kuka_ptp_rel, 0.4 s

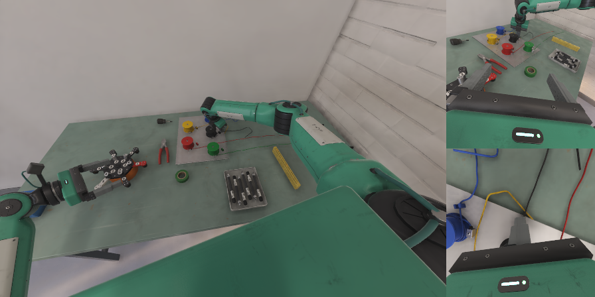R joints 74 22 -91 60 -119 84 113, 751 -241 23, 12 -33 -93, -94 -34 0, 0. L joints 1 36 7 118 96 -69 131, 510 250 189, 39 -87 -30, -91 -41 1, 110. Torso joints 655. Base. Head -20 50. Camera 127 -25 642, 60 -22 -77, -34 -94 0

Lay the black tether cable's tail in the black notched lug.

R: PTP_REL {A1 0.07, A2 -0.09, A3 -0.04, A4 -0.06, A5 -0.02, A6 0.10, A7 -0.09}
R: GRIP(29.0)
L: PTP_REL {A1 -0.10, A2 0.02, A3 0.10, A4 0.13, A5 0.03, A6 0.00, A7 0.02}
